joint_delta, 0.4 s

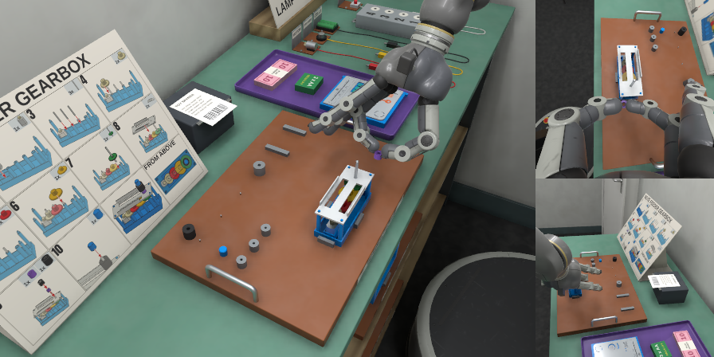R joints 31 10 62 138 47 34 -34, 361 329 112, 0 61 -79, 99 9 7, 5, tips 0 -16 158, 30 106 172, 0 12 160, -30 104 171. Torso joints 674. Camera 82 857 624, 51 -50 -70, -73 -68 -5

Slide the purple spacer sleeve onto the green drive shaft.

R441480494459490481634495t500504498i500502498m500494497r500491504
